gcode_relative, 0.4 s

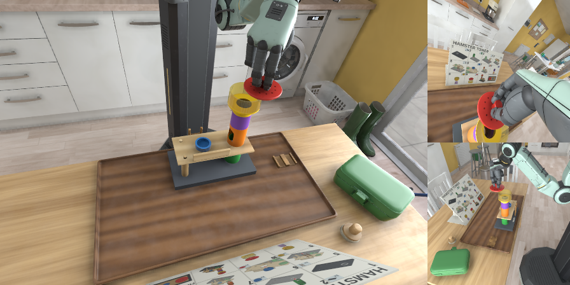R 465 -203 368, 1 0 -100, 37 -93 1, 8, tips 20 41 149, 31 68 150, 9 68 150, -13 51 67. Base. Camera 748 -624 659, -49 48 -73, 63 77 9

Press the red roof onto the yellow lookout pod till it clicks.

G91 G1 X-42.1 Y4.6 Z-19.7 A-0.2 B-0.1 C0.7 S0.0
